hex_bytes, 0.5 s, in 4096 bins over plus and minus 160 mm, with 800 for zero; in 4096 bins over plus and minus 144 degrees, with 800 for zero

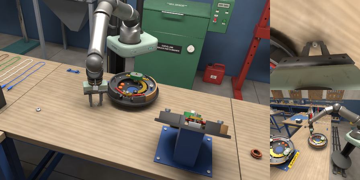R -146 693 888, 0 100 0, -97 0 -25, 36. Base. Camera 1507, 4 56 83, 100 -7 0

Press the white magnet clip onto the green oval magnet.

7F98018077FA805800FFB800800800
